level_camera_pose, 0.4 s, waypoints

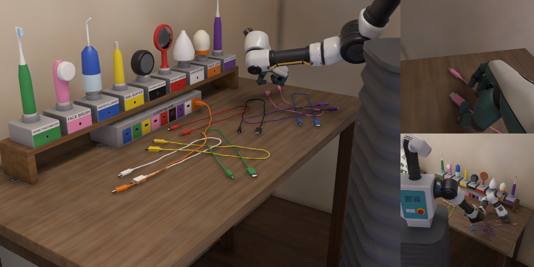R 238 491 1665, -15 89 42, 94 0 34, 16, tips 17 25 106, 17 69 108, 6 44 74, -10 40 66, -21 39 59. Base. Camera 533, 0 38 93, 100 1 0
R559623666485589542594500534016t500500500i500500500m500500500r500500500l500500500 B500500500

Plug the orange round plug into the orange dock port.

R550622653472589537580500560011t500501500i500498501r500500501l500500499
